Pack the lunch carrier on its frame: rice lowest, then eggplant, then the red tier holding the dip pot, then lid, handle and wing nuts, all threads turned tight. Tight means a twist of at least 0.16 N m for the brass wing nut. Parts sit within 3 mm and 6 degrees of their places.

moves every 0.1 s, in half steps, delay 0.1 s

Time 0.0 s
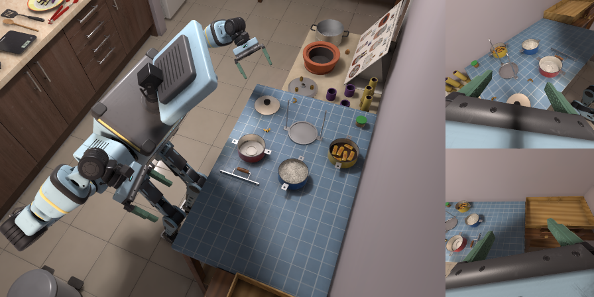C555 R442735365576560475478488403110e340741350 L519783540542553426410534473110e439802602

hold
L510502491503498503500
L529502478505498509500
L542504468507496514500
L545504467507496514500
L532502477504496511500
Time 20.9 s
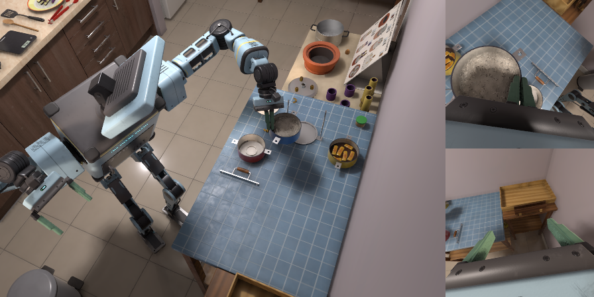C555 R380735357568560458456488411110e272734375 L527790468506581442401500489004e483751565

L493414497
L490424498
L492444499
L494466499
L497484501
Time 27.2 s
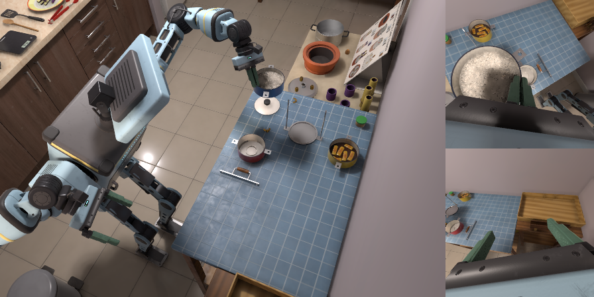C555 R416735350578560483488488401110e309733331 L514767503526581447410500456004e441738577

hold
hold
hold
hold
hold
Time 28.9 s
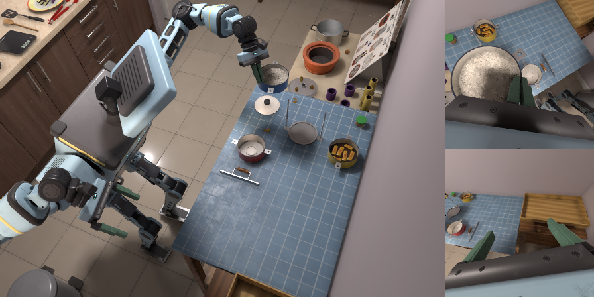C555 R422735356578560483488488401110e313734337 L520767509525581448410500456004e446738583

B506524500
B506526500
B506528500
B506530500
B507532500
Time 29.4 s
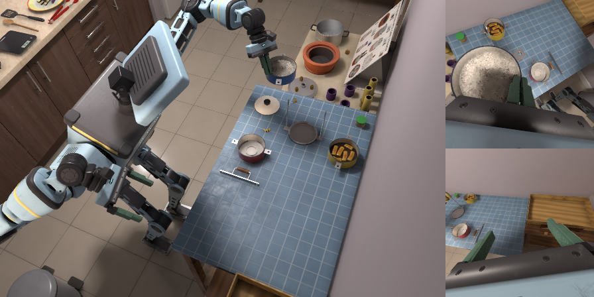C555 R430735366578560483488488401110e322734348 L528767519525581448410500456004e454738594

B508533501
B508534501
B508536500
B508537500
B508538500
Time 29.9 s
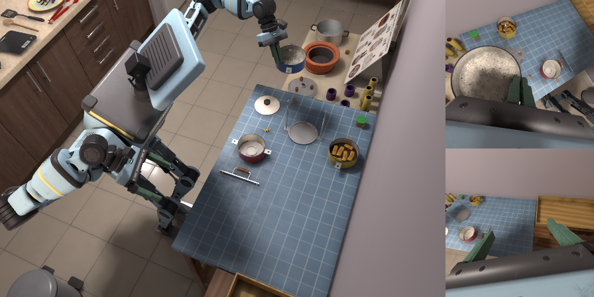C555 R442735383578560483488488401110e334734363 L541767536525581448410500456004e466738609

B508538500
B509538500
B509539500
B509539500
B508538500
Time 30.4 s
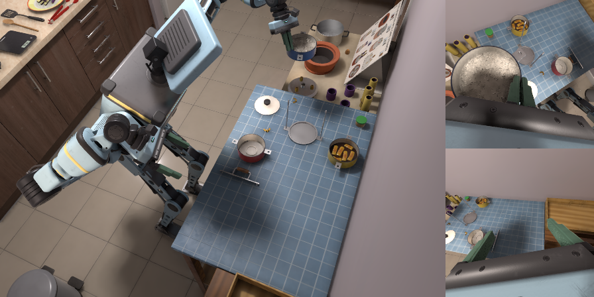C555 R456735401578560483488488401110e347734381 L554767554525581448410500456004e479738627

B508538500
B509538500
B509537500
B508536501
B507535501
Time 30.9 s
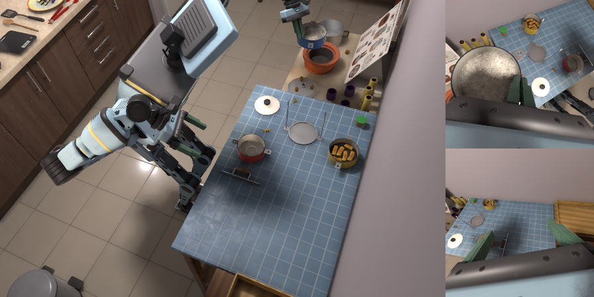C555 R469735418578560483488488401110e360734398 L567767571525581448410500456004e492738644

B507534500
B507532500
B507530500
B507528500
B506527500
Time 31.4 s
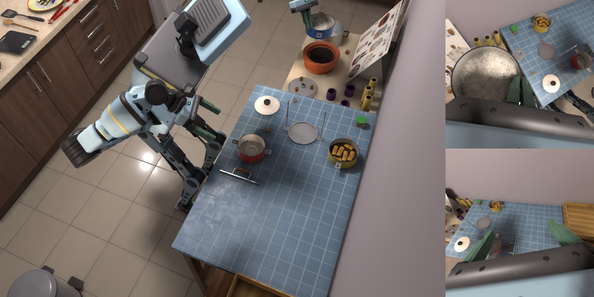C555 R480735433578560484489488401110e371734413 L578767586525581448410500456004e503738659

B505525500
B505522500
B505520500
B504517500
B503515500
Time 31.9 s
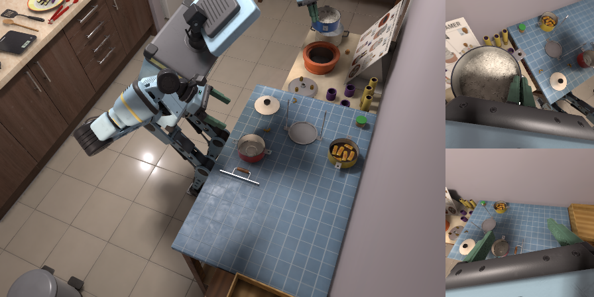C555 R488735443578560484489488401110e380734424 L586767596525581448410500456004e511738670

B503512500
B502510500
B501507500
B501504500
hold
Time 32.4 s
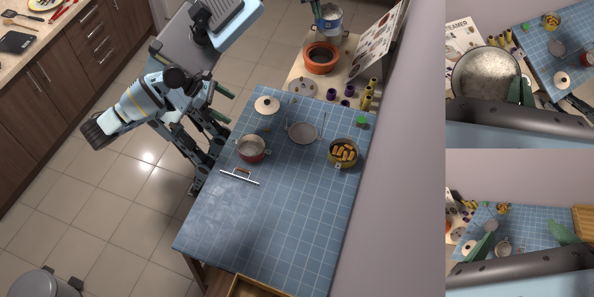C555 R491735448578560483489488401110e383734429 L589767601525581448410500456004e515738676

hold
hold
hold
hold
hold
L499498502
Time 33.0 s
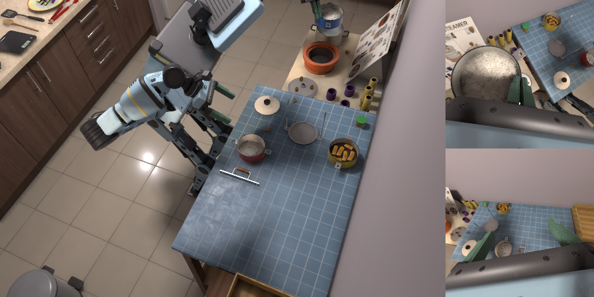C555 R491735448578560484489488401110e384734429 L589767601525581448410500456004e515738676

L499498506
L500498511501498498500
L500498515e494502504
L498500519501498498500e490504507
L499500522e490508509
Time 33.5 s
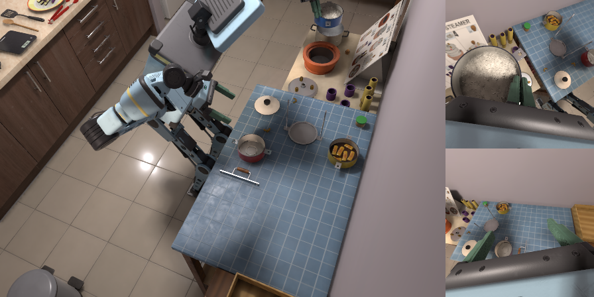C555 R491735448578560484489488401110e384734429 L589767603526581448411500455004e514739677

L498504525501498498500e489512510
L499506528500496500500e488516512
L498508530e488518512
L496510529
L495514526e496540514
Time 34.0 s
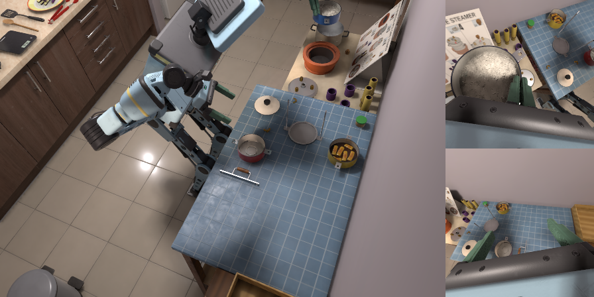C555 R491735448578560484489488401110e384734429 L589769611527581448412499453004e511743680

L497516521501502498500e508558512
L497518512501504498500e519570506
L498514504501504498500e522564501
L498510499501504498500e518550499
L499506497501504498500
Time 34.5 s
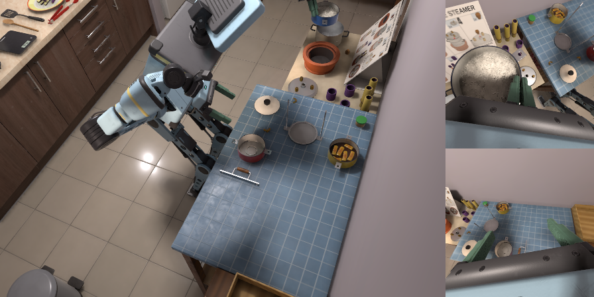C555 R491735448578560484489488401110e384734429 L588774615526581448411500455004e514759682

L498506495501506498500
L499508493501508498500
L499508488501508498500
L498508484501508498500e517522490
L498506480501510498500e525524489
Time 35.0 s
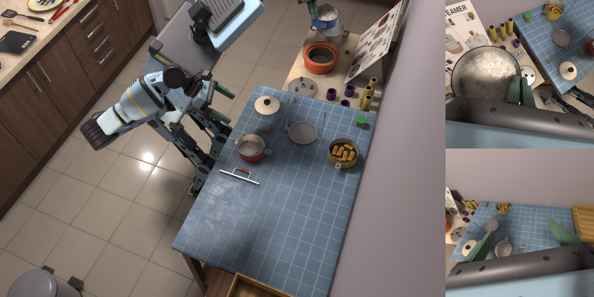C555 R491735448578560484489488401110e384734429 L588777613523582447408500461004e517764681

Re499500497 L500504476500512500500e520510489
Re501504498 L500502474500514500500e518500488
L498500469499514497500e522500490
L498496464499516497500e526502485
L497492468501514498500e523498488
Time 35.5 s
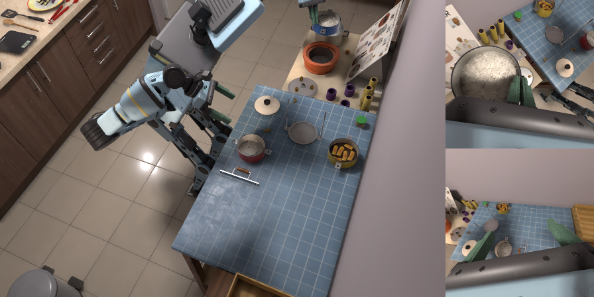C555 R491735448578560484489488401110e384734429 L587778606516581444404500472004e522768678

L498492471501512498500e520494489
L497490472499512497500e519494486
L498490475499512497500e518494488
L499490478501510498500e516492489
L498488480501508498500e516492489
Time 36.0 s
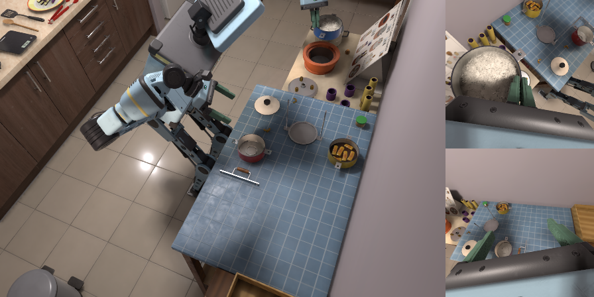C555 R491735448578560483489488401110e384734429 L587777599510581443402500483004e528767674

L496488483499508497500e510492493
L496490485499506497500e510492493
L499492488499504497500e507492494
L499494493501504498500e506494496
L500494496e503496497
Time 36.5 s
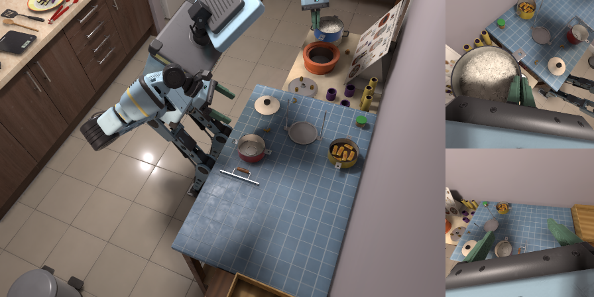C555 R491735448578560483489488401110e384734429 L586775594506581442401500489004e531765671

Le503498497
hold
hold
L495500491498506499500
L493502477498512499500
L488504458501520498500
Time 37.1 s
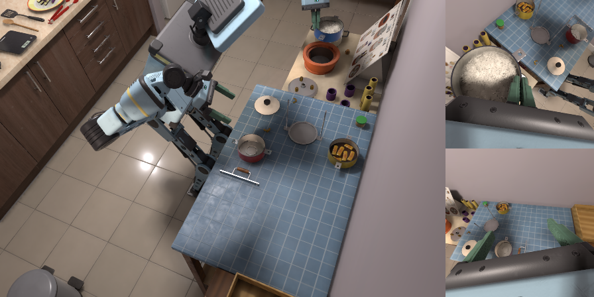C555 R491735448578560484489488401110e384734429 L586775593505581442400500492004e532765670

L482506442501530498500
L477510429500536500500
L477510422498540499500e543500451
L475510422499540497500e544498445
L475510422499540497500e544502439
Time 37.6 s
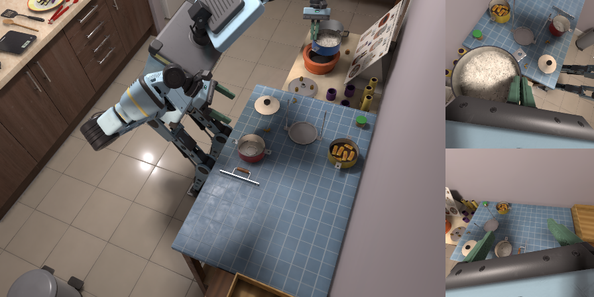C555 R491735448578560483489488401110e384734429 L581777576487581443402500521004e542765660

L475512422500540500500e546504431
L477510422500540500500e544504425
L476508424499540497500e538502423
L476508424497540497500e532500422
L476512424498540499500e528502416
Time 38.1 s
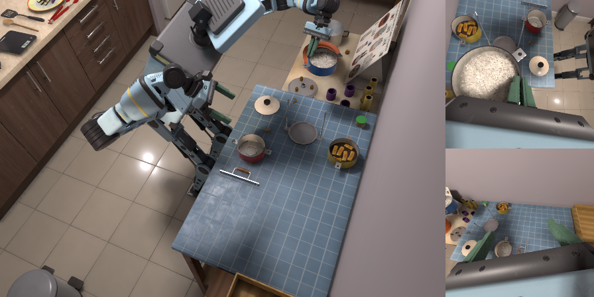C555 R491735448578560483489488401110e384734429 L574781556468582452416499554004e554766640

L476514424500540500500e527500409
L477510422498540499500e522496405
L478508425498540499500
L478506425496540498500
L478514425498538499500
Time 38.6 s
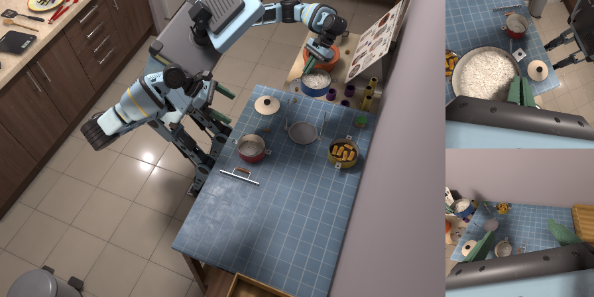C555 R491735448578560483489488401110e384734429 L567784533451581469447500585004e560766614

L480514430498536499500
L484516441498532499500
L489520460498522499500
L494524478498512499500
L500520491
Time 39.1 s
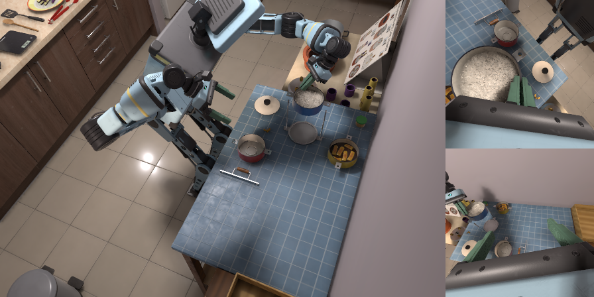C555 R491735448578560483488488401110e384734429 L562789517444581485474500597004e558766589

L499512497498502499500
hold
hold
hold
hold
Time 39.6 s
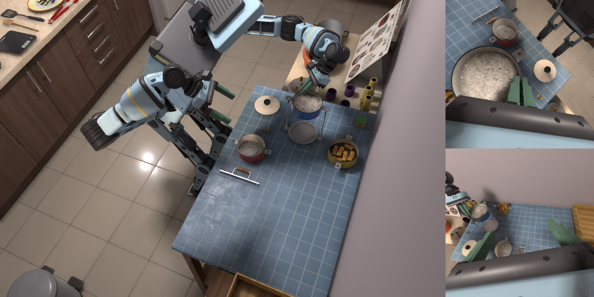C555 R491735448578560484489488401110e384734429 L562793515443582487478500598004e558767588

L502500501497500501500
L502502501496500500500
L502504501
L502504501496500498500
L502504501
L500504500
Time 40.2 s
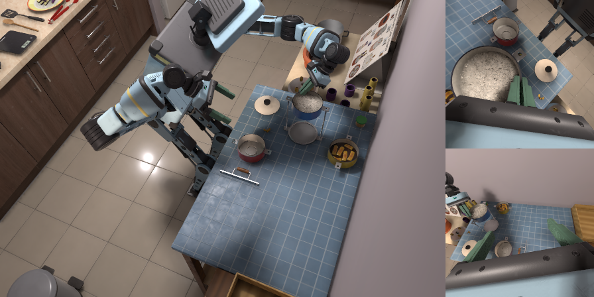C555 R491735448578560484489488401110e384734429 L562794515444581486478502598004e558768589

L500512500
L500522500
L500538500e500514509
L500554500
L500568500
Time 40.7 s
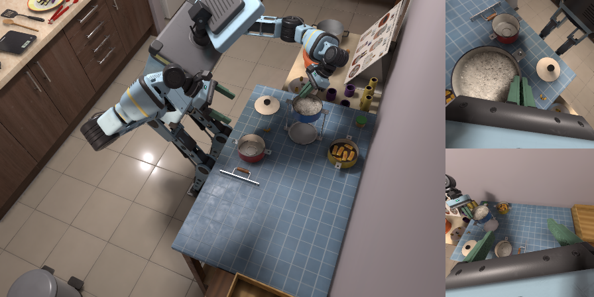C555 R491735448578560484489488401110e384734429 L562800515444582486478502598004e558771590

L500576500
L500576500
L500576500
L500572500
L500564500
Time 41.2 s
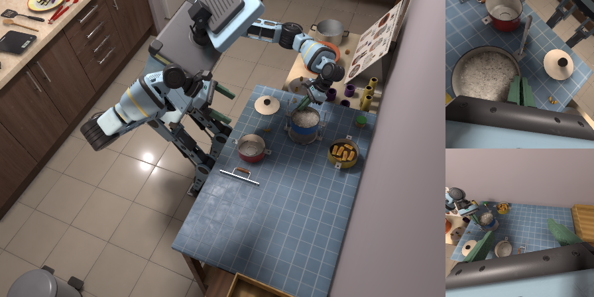C555 R491735448578560484489488401110e384734429 L562821515444581486478502598004e557782591

L500544500e498514499
L500526500
L500508500
L500502500
hold
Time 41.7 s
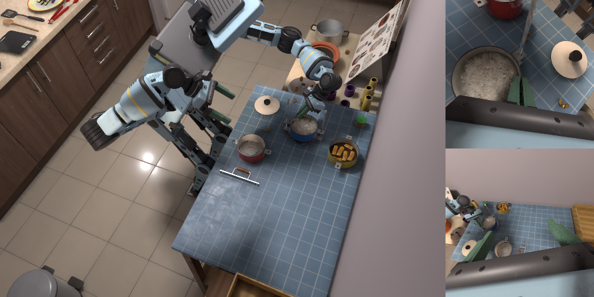C555 R491735448578560484489488401110e384734429 L562832515444581486478502598004e556786591

hold
hold
hold
hold
L501496498
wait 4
L500500500
L500504500498500499500
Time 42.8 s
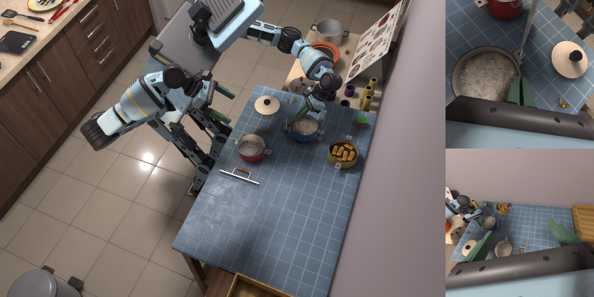C555 R491735448578560484489488401110e384734429 L562832515444582486478502598004e556786590

L500508500
L500508500
L500508500
L500504500
L500502500
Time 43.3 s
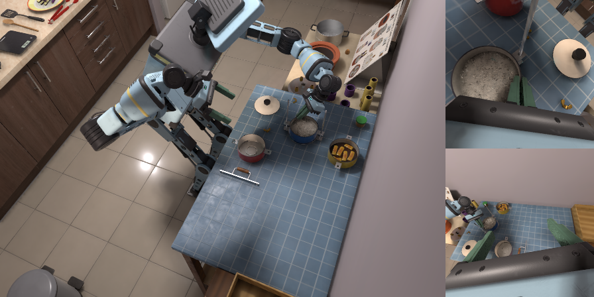C555 R491735448578560484489488401110e384734429 L562834515444582485478502598004e556787591

hold
hold
L500500500500500500518
hold
L500500500500500500500
hold
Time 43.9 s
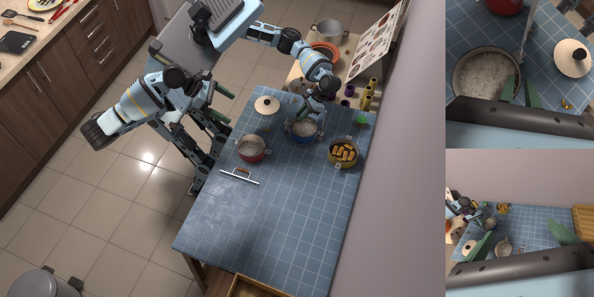C555 R491735448578560484489488401110e384734429 L562835515444582486478502598022e556788590

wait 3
L500494500
L502482501500500500508
L503464503
R498502499500500500460 L505448509
R496508494500498500460 L510430517
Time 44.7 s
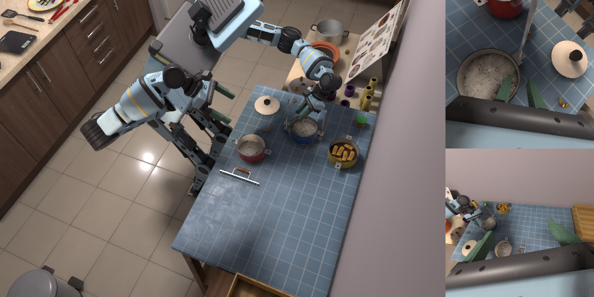C555 R491735448578560484489488401110e384734429 L562832515444582486478502598030e556786591

R492516488500496500460 L516418524
R484532476501492503500 L524422526498500495500
R480544465501490503460 L533434525496498489530e510458522
R486546468501490503460 L541460516494496484500e507464523
R493544477500490504460 L550486506492496479500
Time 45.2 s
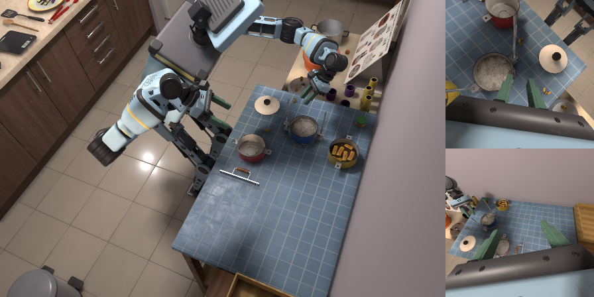C555 R488741443579561488494488401077e388751420 L568811521448584484477505597034e559776596

R494542480498492504467e589622467 L552502501492496474500
R494542478499492502500e559600489 L559502500488494468500
R497560472500490504500e544600504 L586508498481494453500
R506574472502488505500e529600515 L615510496478494436500
R523580477502486505500e506584520 L629498500477498427500
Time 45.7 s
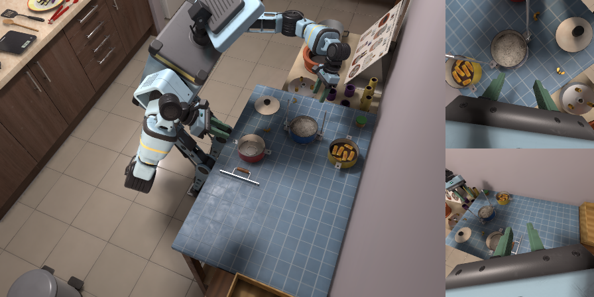C555 R486752437578562495503488401030e408784413 L582809522471592473476520595060e560772603

R534580487500484504500e501564522 L629482504479502423500
R546572500500484504500e508548517 L622460510480504421500
R555566509500486504500 L611444511484508421500
R563560517501484503500 L599430513489512421500
R567554521501484503500 L586418514491514422500
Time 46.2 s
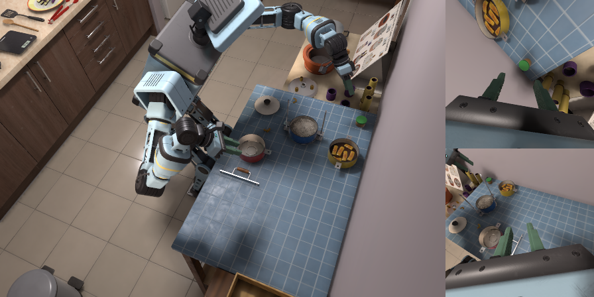C555 R497775434575565509520490402030e411801418 L619802523540579453506548587060e560771615

R571548527501484503500 L567408516494516423500
R571544531501484503500 L550402515497518422500
R573540532501484503500e565514502 L531398514501518422500e491500540
R574536535501484503500e575522509 L514398513505520424500e491500540
R574534537501486503500 L498400510509520425500e491506535
